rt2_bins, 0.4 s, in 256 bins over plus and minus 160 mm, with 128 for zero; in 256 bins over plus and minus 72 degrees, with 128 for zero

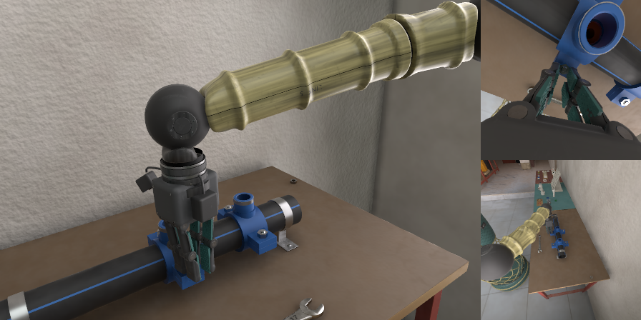R 703 12 97, 0 0 -100, 27 -96 0, 16. Camera 250 182 453, 80 -46 -37, -51 -86 -4

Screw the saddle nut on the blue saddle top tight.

0 130 139 128 128 128 50 234
